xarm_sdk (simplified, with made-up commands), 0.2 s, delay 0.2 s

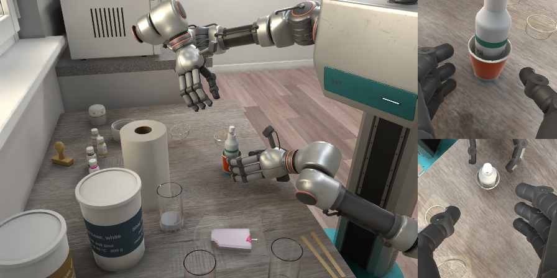R 437 -261 212, -20 47 -86, 89 45 4, 63, tips 0 -41 145, 23 39 146, 0 39 147, -23 39 146. L 401 -147 56, 19 -90 -39, -98 -21 0, 74, tips 0 47 145, 23 -45 147, 0 -45 147, -23 -45 147. Base. Camera 955 465 583, -51 -71 -49, -81 58 0
right.set_servo_cartesian([437.2, -260.8, 211.7, 177.2, -30.3, 118.4])
right.set_gripper_position(422)
right.move_thumb(0.0, -41.2, 145.1)
right.move_index(23.0, 39.0, 146.4)
right.move_middle(0.0, 39.2, 146.7)
right.move_ring(-23.0, 38.5, 146.3)
left.set_servo_cartesian([401.2, -146.6, 56.2, 179.9, -67.0, -77.6])
left.set_gripper_position(502)
left.move_thumb(0.0, 47.2, 145.4)
left.move_index(23.0, -45.0, 146.5)
left.move_middle(0.0, -45.0, 146.7)
left.move_ring(-23.0, -45.2, 146.7)
base.move(0.0, 0.0, 0.0)

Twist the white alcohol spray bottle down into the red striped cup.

right.set_servo_cartesian([437.0, -260.6, 211.5, 177.2, -30.2, 118.4])
right.move_thumb(0.0, -41.0, 145.2)
right.move_index(23.0, 39.5, 146.4)
right.move_middle(0.0, 39.3, 146.7)
right.move_ring(-23.0, 38.8, 146.3)
left.set_servo_cartesian([389.6, -96.4, 89.6, 179.8, -67.0, -77.7])
left.set_gripper_position(507)
left.move_thumb(0.0, 48.3, 145.3)
left.move_index(23.0, -45.4, 146.5)
left.move_middle(0.0, -45.8, 146.5)
left.move_ring(-23.0, -45.7, 146.7)
